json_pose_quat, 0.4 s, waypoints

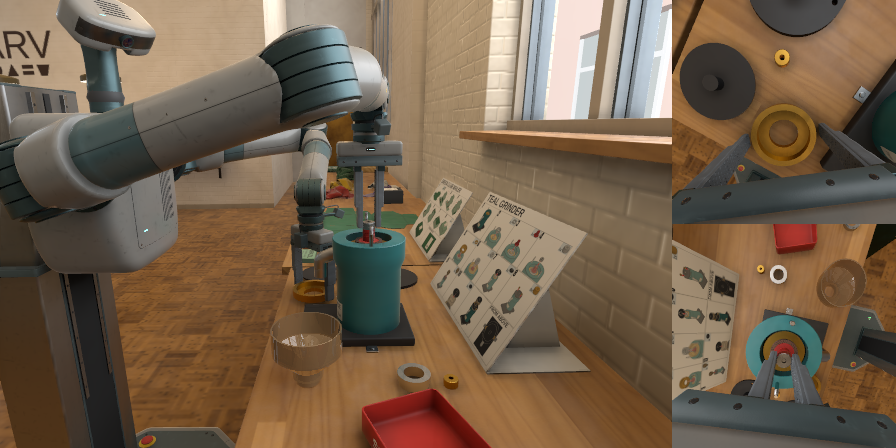R 571 8 247, 0 0 -100, -100 -7 0, 26. L 437 184 23, 0 0 -100, 65 -76 0, 126. Base. Camera 508 -823 449, -1 97 -24, 100 0 -2
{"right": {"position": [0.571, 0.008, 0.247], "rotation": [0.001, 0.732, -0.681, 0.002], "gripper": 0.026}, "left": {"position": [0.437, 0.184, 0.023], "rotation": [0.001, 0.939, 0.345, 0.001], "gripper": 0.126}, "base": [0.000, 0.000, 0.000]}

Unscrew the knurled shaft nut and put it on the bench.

{"right": {"position": [0.571, 0.008, 0.246], "rotation": [0.001, 0.942, -0.337, 0.003], "gripper": 0.016}, "left": {"position": [0.437, 0.184, 0.051], "rotation": [0.001, 0.939, 0.345, 0.002]}}
